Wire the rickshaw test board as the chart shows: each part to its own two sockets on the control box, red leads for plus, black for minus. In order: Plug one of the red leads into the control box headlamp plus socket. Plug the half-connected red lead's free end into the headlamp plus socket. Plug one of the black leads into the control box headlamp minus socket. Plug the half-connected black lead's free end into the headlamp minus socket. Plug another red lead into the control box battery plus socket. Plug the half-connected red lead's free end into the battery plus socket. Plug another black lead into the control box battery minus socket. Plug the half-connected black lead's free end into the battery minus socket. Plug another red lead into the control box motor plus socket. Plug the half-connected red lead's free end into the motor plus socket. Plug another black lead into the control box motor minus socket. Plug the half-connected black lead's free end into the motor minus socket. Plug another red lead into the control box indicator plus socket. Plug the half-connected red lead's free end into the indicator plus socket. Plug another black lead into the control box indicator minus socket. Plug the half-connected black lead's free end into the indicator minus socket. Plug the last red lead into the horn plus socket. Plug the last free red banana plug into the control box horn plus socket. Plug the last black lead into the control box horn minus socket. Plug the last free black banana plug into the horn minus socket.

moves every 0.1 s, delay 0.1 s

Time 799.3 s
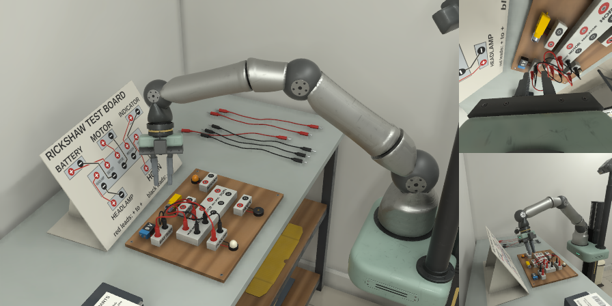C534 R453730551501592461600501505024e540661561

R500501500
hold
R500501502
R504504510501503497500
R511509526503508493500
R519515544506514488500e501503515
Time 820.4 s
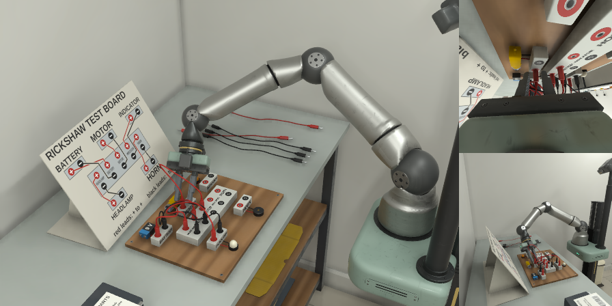C534 R464750556485571431598500479024e556675608

R501498502
R504487512500501500500
R509477523502503499500
R516480527506507498500
R521488524510511497500
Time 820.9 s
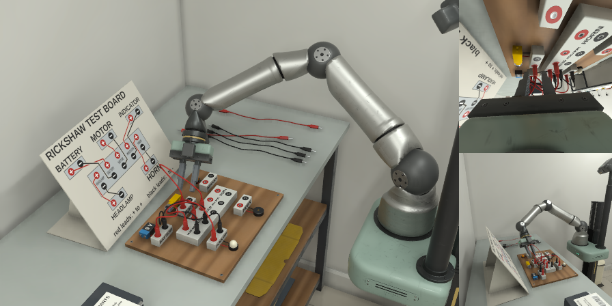C534 R467744563483573434597500476024e560671609

R523495521512513496500
R523499519512514495500
R523501517512514494500
R523500517511513494500
R523500517511513493500
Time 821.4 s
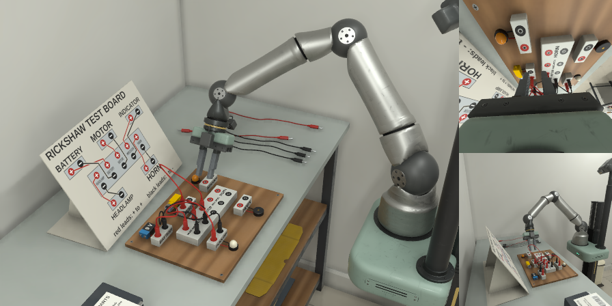C534 R480742575476588459586500450024e575649598

R523501517511514492500
R522500516510514492500
R522500517510513492500
R523501517510513491500
R523501516509514490500
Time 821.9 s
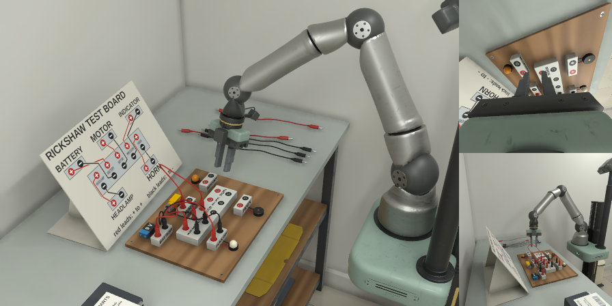C534 R493742585482597483570500429024e580639584

R523500516508514490500
R522500516508514490500
R522500516508514489500
R522501516507513488500
R522501516506513488500
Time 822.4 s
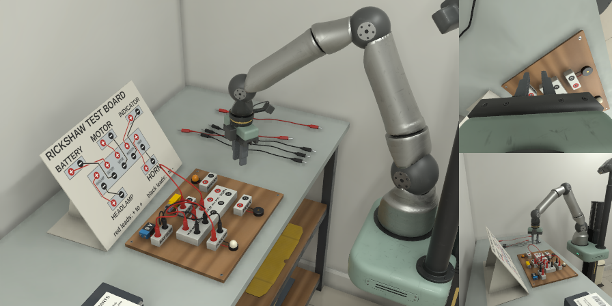C534 R504742593498600499551500414024e580636577

R522501516505514488500
R523502516505514488500
R522502516505514488500
R521502516504514487500
R521502516503513487500
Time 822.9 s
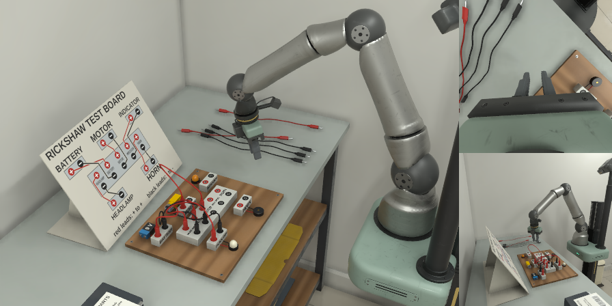C534 R517743603524597506524500403024e576637577

R522503516502513487500
R522502516501514487500
R521503516501514487500
R521503516500514487500
R521503516499514487500
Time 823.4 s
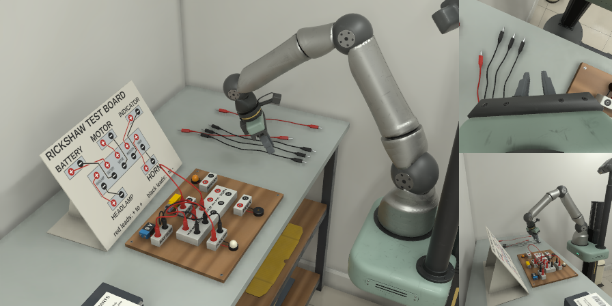C534 R529744612547588499497500400024e570642582

R521503516499514487500
R521502516499513488500
R521502516498513488500e494516521
R521503517496514487500
R521503517496514487500
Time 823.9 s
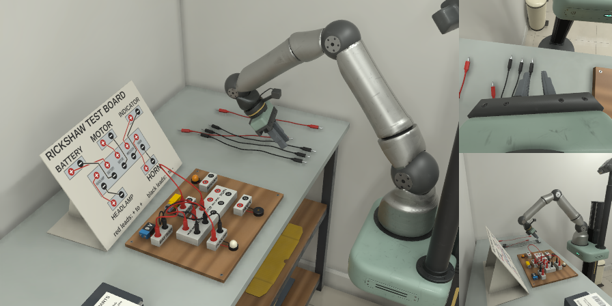C534 R541746621565574480471500404024e566651593

R521503516496514488500
R519505515495513489500
R515510512496510492500
R510513508497506495500
R505508504498503497500
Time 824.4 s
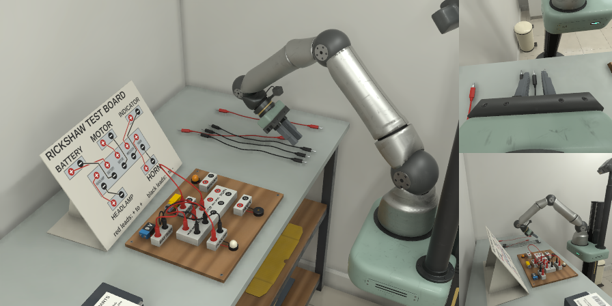C534 R550750628570560461452500412024e564661603

hold
hold
hold
hold
R503509498501498500500
R506518497500497500500
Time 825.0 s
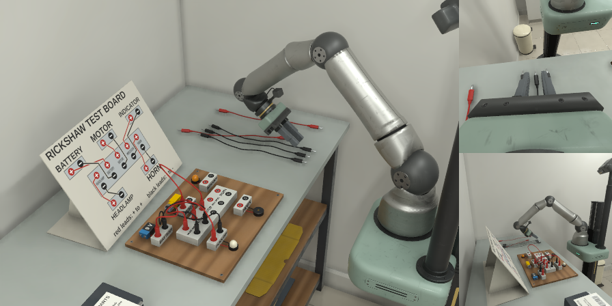C534 R550750628571558460451500413024e563662604

R506520497500497500500
R505517498500497500500
R502513498
R501509499500499500500
R500504500
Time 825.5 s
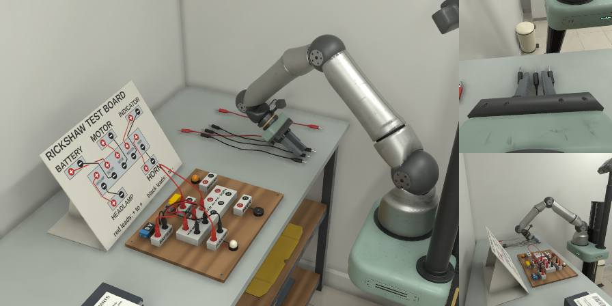C534 R553760627573558464455500410024e561665605

R500501500
hold
hold
R500500500500500501476
hold
R500500500500500500500
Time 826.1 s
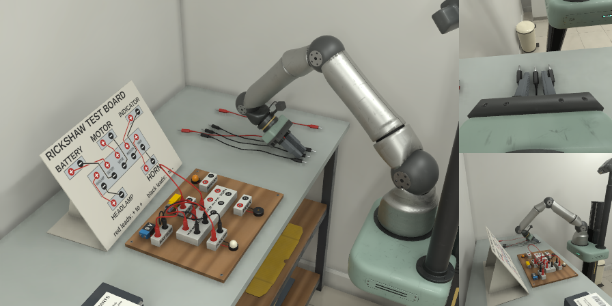C534 R553760627572559464456500410011e561665605

hold
hold
hold
R497483492503497506500
R494468482505494512500
R491469470507492514500
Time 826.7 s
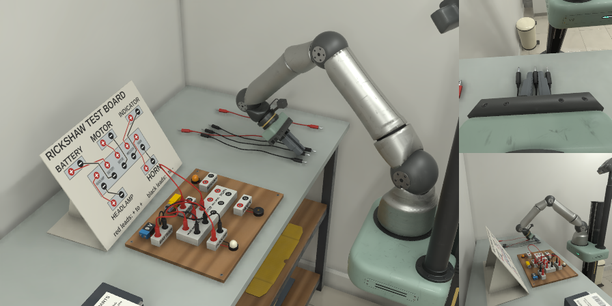C534 R552753623568567470460500408010e566656599

R488480463506492514500
R487484459505492515500
R487485458505492516500
R486486458504492516500
R487487458504491516500
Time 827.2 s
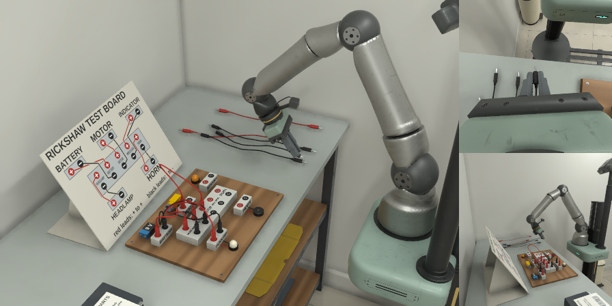C534 R545744601549586488475500403010e579636577

R488487458503491517500
R487487458503491517500
R486488461502491516500
R484489465501491516500
R478492473501490515500
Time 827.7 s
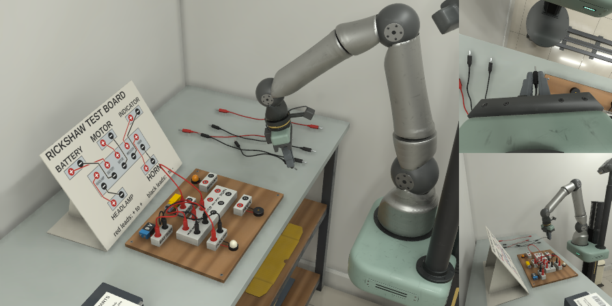C534 R537737579521598499493500400010e595627558

R472495481500489515500
R467498488499488515500
R465499492499488514500
R464500493498488514500
R464501494498487514500
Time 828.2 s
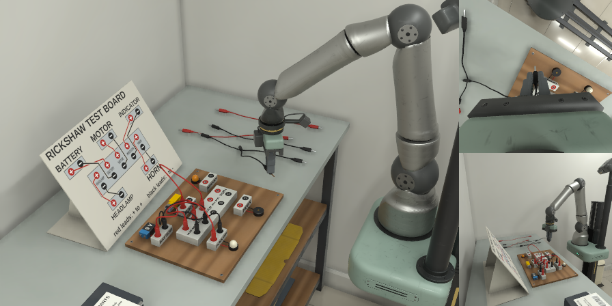C534 R521736572497600499513500401010e597626555

R464501495497487514500
R464501495496488514500
R464500495496488514500
R465501495496488514500
R467503491495488513500
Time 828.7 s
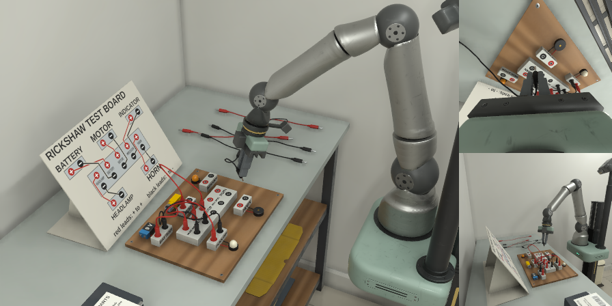C534 R500737569470595488539500408010e590629562

R470504486494488513500e488509527
R476506478493488512500e490509527
R482508472493489511500e491510525
R487510469494491509500e491511524
R490510473495492507500
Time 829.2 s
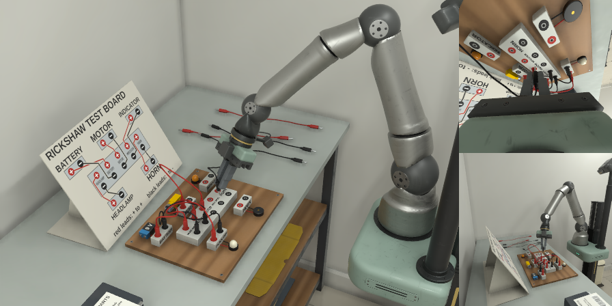C534 R487741556456584469557500418010e584634575

R493511481497495505500
R495511488498497503500
R498507494
hold
hold
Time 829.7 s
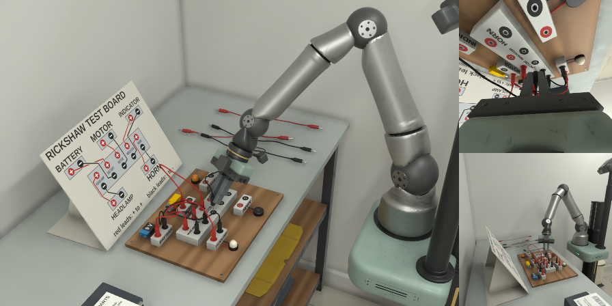C534 R485745550453581464562500421010e580638582

hold
R500500500
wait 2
R500504500
R500507500
R500507500
R500505500
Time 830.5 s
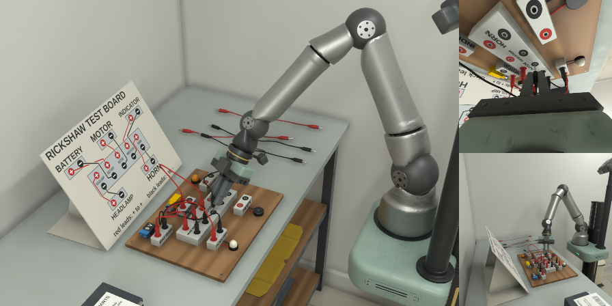C534 R485746550454581464562500421010e579639583

R500505500
R500505500
hold
R500502500
hold
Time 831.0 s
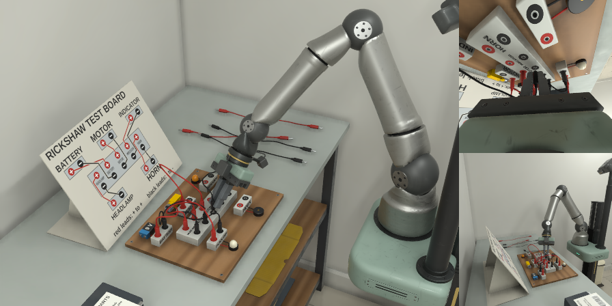C534 R485748550453581464562500421010e578640584

hold
R500506500
R500511500
R500513500
R500513500
R500513500
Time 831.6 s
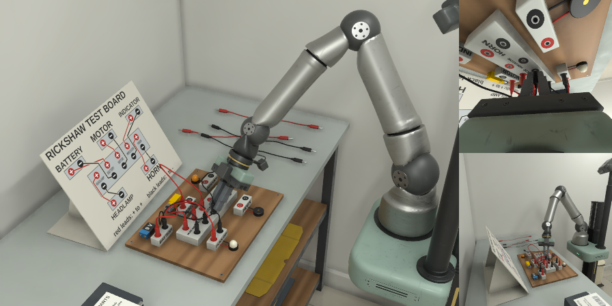C534 R485751550453580463562501421010e577641586

hold
hold
R500503500
R500499500
R500498500
hold
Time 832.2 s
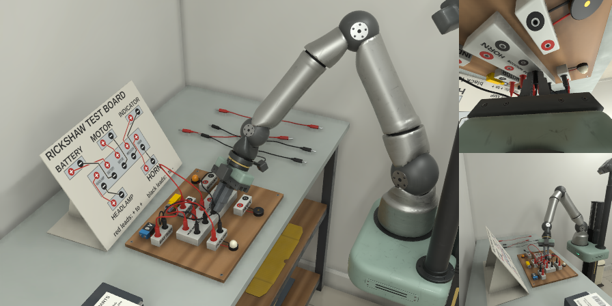C534 R485751550453581464562500421010e577641586

hold
R500498500500500500514
hold
hold
hold
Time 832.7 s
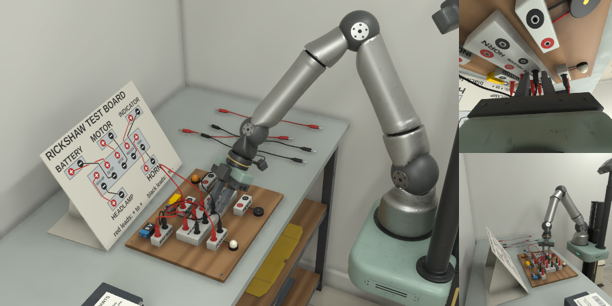C534 R485751550453581464561500421024e577641585

R505494504
R513482511500499499500
R516478518503497496500
R512483523507495492500
R507491523509493489500
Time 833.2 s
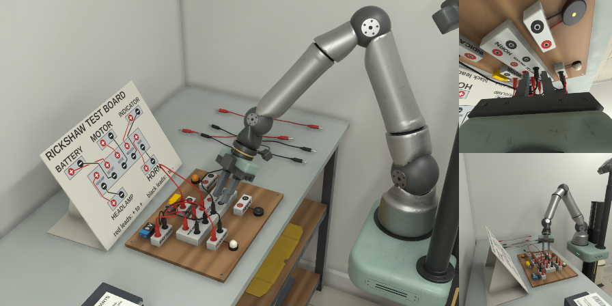C534 R490744556458584465564500423024e584635579

R504496523510492488500
R502499522511491489500
R502500522512491489500
R502501522512492489500
R501501521512492489500
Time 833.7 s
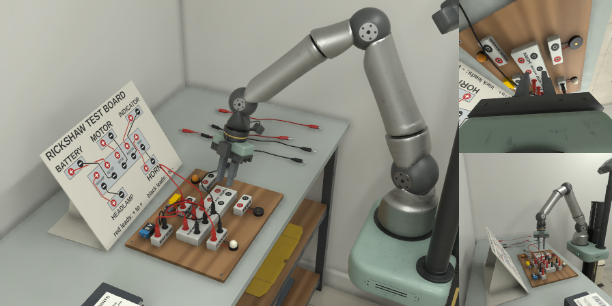C534 R492742568482596479575500434024e577636574

R501500521513492490500
R501500521513492491500
R501501520513492491500
R501501520513492491500
R501501520514492492500
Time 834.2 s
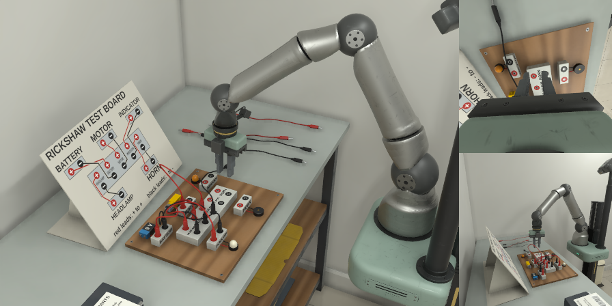C534 R493742580501600502585500447024e570639572

R501501521514492492500
R501502521514492492500
R500503521515492493500
R501504520515492494500
R501504519515492494500
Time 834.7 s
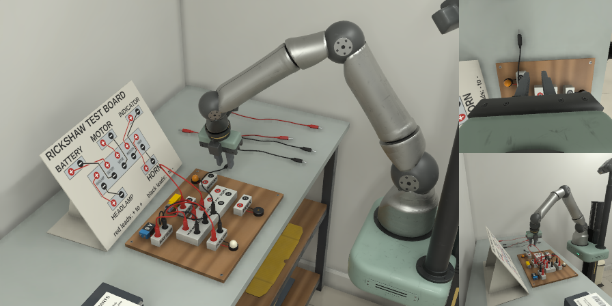C534 R493743590512596527591500459024e564642569

R501504520515492494500
R501504520515491495500
R501503520515491496500
R501503519516492496500
R501504519516492496500
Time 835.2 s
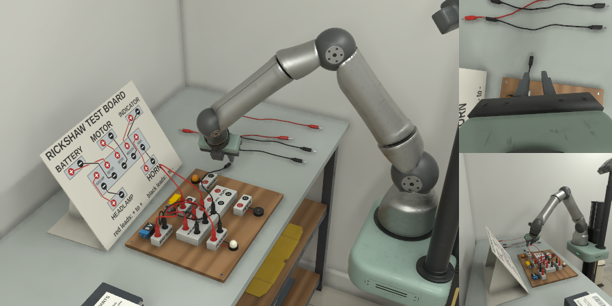C534 R493745602514581557597500476024e557645564

R501505519516492497500
R500508517514493498500
R500512512510495498500
R501511507506497499500
R501506503
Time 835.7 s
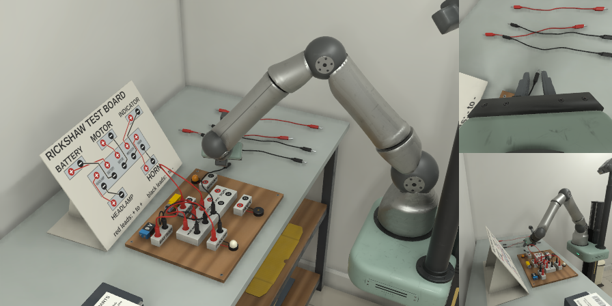C534 R494750611510564576599500488024e552649562

hold
hold
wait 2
R499502501496506500500
R498504502493512501500
R498505503493514502500
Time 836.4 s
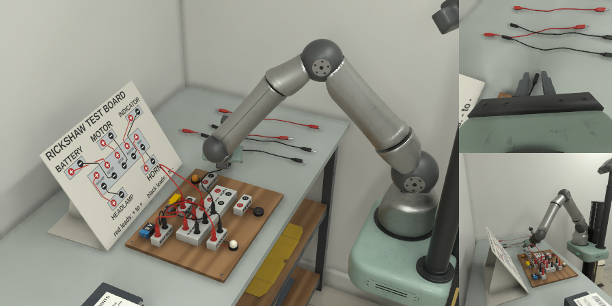C534 R494751611512565575599500485024e551649562

R500505502493515502500
R500505501492515502500
R501507502493514503500
R502512502496509502500
R502517503
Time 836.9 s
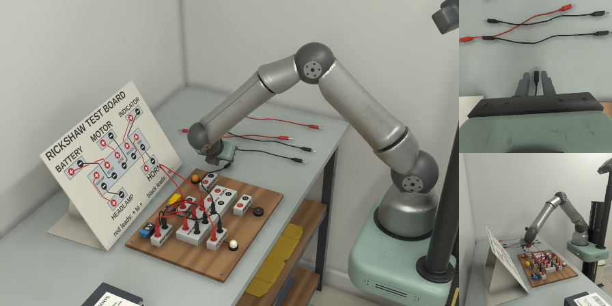C534 R493754613528575559590500457024e547655569

R501515502
R500510500
R500506500
hold
hold
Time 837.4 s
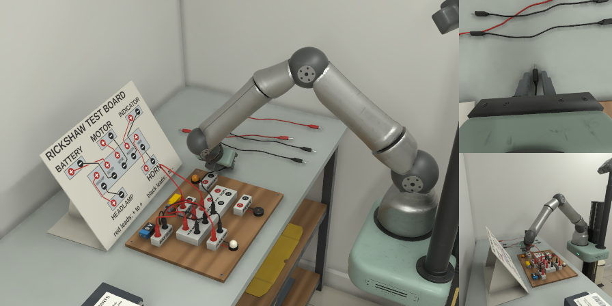C534 R494761613529576559590500456024e545657570

hold
hold
R500500500500500500476
hold
hold
hold
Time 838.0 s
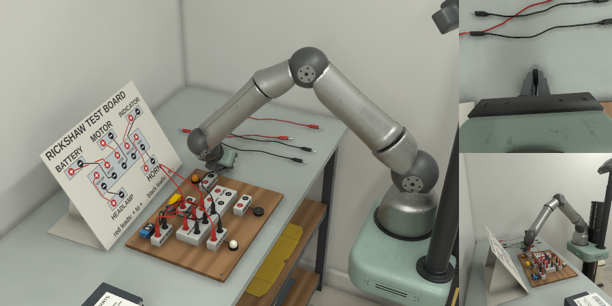C534 R494760613529576559590500456010e545657570

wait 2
R499482496498501501500
R497464491496501502500
R495455486495501503500
R493455482494501503500
R492453479494502503500
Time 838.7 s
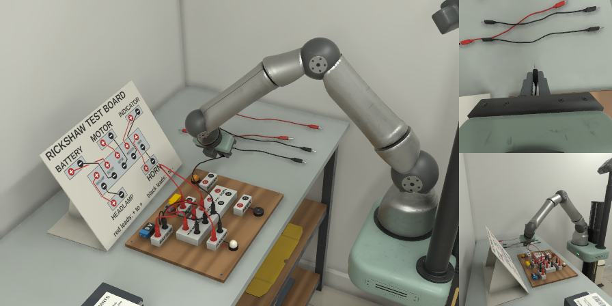C534 R492743608526581552589500455010e553649568

R492453477494502503500
R491454476493502503500
R490455474493502504500
R488461468492502504500
R486469461491502505500
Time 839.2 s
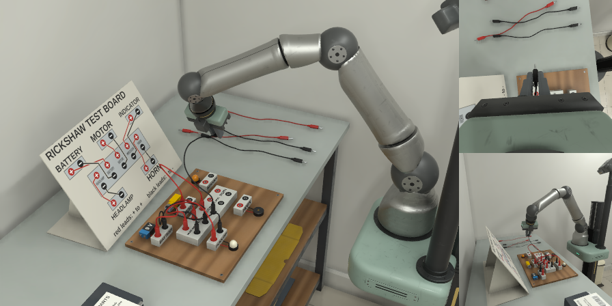C534 R486718593522589540587500451010e561642564

R484477456491502505500
R483483453491502505500
R482487453491502505500
R483488453491502505500
R483489452490502506500
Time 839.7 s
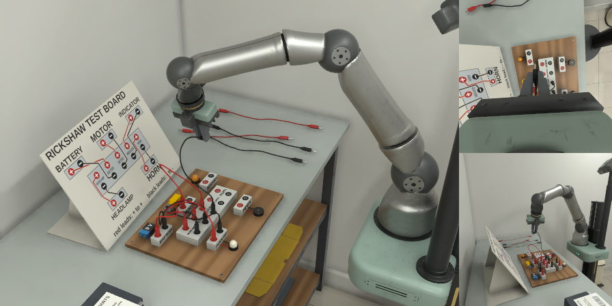C534 R477708567515596524585500448010e559643559

R483491455489502507500
R486500470488503509500
R489510485486504510500
R493518501484504510500
R495524511484504511500
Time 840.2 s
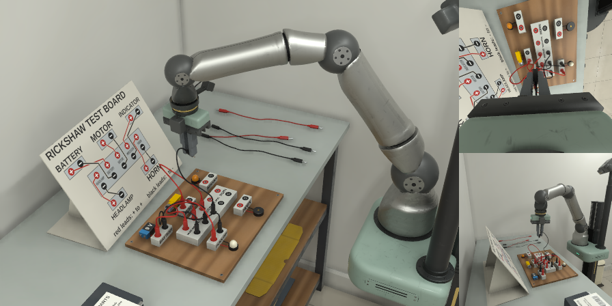C534 R471710554499600499582500443010e561642561

R496527516485504511500e515496525
R497527517486504511500
R498528516486504512500
R498529514485503512500
R498532510486503511500
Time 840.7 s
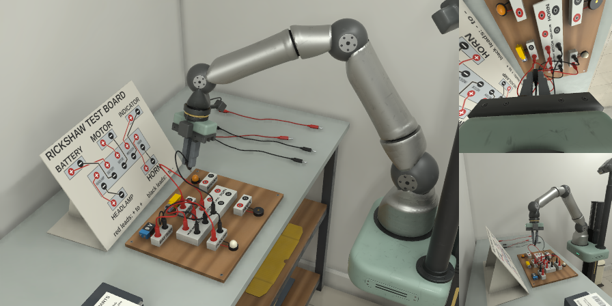C534 R469725562477593472578500437010e568641574

R497535507487504511500
R499532502489503510500
R499527500491502508500
R498522498494501505500
R498517498497501503500
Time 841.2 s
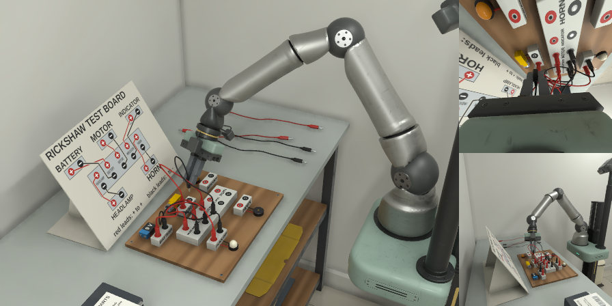C534 R468742563462582457575500434010e568647589

R499509499
hold
hold
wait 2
R501504500
R501507500499500501500
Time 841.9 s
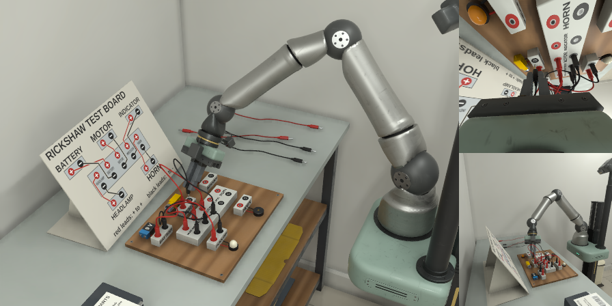C534 R468744563460581456574500433010e567649590

R501507500
R500505501
R500504500
R500504500
R500503500
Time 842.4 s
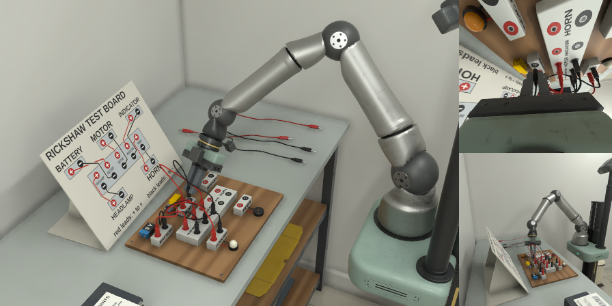C534 R468747563460580456574500433010e567650592

hold
hold
R500506500
R500511500
R500513500
R500513500
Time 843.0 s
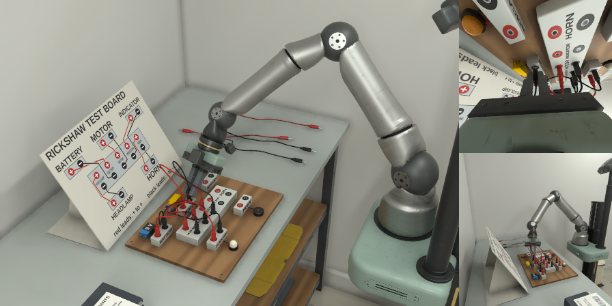C534 R468749563459580455574500433010e566652594

hold
R500509500
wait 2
R500504500
R500499500
R500498500
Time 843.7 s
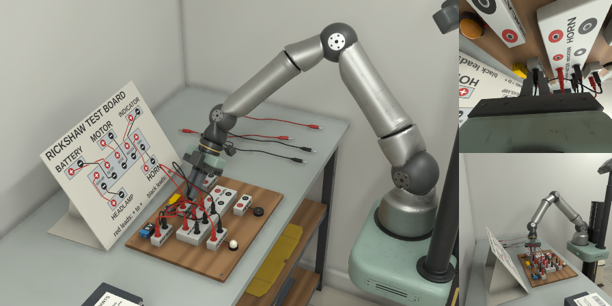C534 R468750563459579455574500433010e566652594

hold
R500498500
hold
R500498500500500500514
hold
